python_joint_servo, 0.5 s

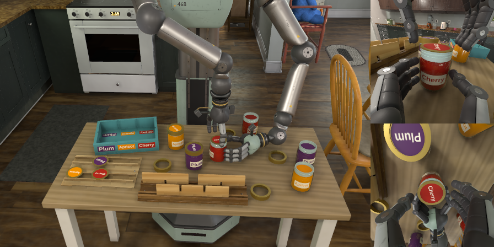R joints 83 -12 -121 77 -60 1 -15, 421 108 914, -3 -1 -100, -96 -28 3, 77, tips 0 -48 145, 23 47 147, 0 47 147, -23 47 147. L joints 18 42 -79 63 15 56 129, 416 137 845, 34 -94 -8, -94 -34 1, 62, tips 0 45 145, 23 -35 147, 0 -35 147, -23 -34 147. Torso joints 912. Base. Camera 1536 79 1703, -83 -8 -55, -8 100 -2
right.servo_j([1.441, -0.215, -2.113, 1.337, -1.045, 0.018, -0.269])
right.gripper.move(0.077)
right.move_thumb(0.000, -0.048, 0.145)
right.move_index(0.023, 0.047, 0.147)
right.move_middle(0.000, 0.047, 0.147)
right.move_ring(-0.023, 0.047, 0.147)
left.servo_j([0.309, 0.734, -1.386, 1.099, 0.260, 0.982, 2.246])
left.gripper.move(0.062)
left.move_thumb(0.000, 0.045, 0.145)
left.move_index(0.023, -0.035, 0.147)
left.move_middle(0.000, -0.035, 0.147)
left.move_ring(-0.023, -0.034, 0.147)
torso.move(0.912)
base.move(0.000, 0.000, 0.000)

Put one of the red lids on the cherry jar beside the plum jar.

right.servo_j([1.622, -0.018, -2.246, 1.593, -0.911, 0.047, -0.828])
right.gripper.move(0.085)
right.move_thumb(0.000, -0.052, 0.145)
right.move_index(0.023, 0.050, 0.147)
right.move_middle(0.000, 0.050, 0.147)
right.move_ring(-0.023, 0.050, 0.147)
left.servo_j([0.309, 0.733, -1.386, 1.097, 0.260, 0.984, 2.247])
left.gripper.move(0.077)
left.move_thumb(0.000, 0.053, 0.145)
left.move_index(0.023, -0.045, 0.147)
left.move_middle(0.000, -0.045, 0.147)
left.move_ring(-0.023, -0.045, 0.147)
